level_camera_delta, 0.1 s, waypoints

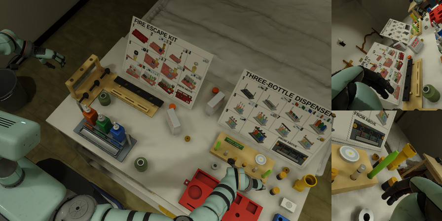R 337 1124 227, 0 100 0, 100 0 -4, 46, tips 13 10 104, 20 69 106, 5 69 105. L -447 927 678, 21 98 3, -97 21 -13, 27, tips 12 -20 104, 20 -58 105, 5 -59 105. Base. Camera 1192, 0 89 45, 100 0 0

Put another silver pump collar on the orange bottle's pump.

R501503499500499500501t500500500i500500500m500500500 L500500500500500500501t500500500i500500500m500500499 B501500500
